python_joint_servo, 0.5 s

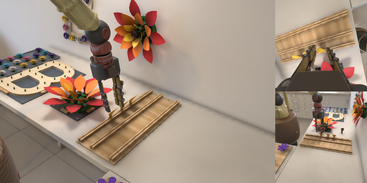R joints 4 1 42 95 -14 35 101, 563 -76 92, 12 -15 -98, -99 5 -13, 41. Torso joints 214. Base. Camera 53 -737 647, 59 62 -51, 74 -66 6
arm.servo_j([0.069, 0.020, 0.736, 1.650, -0.252, 0.611, 1.757])
arm.gripper.move(0.041)
torso.move(0.214)
base.move(0.000, 0.000, 0.000)

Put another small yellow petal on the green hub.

arm.servo_j([0.077, 0.057, 0.759, 1.633, -0.268, 0.565, 1.769])
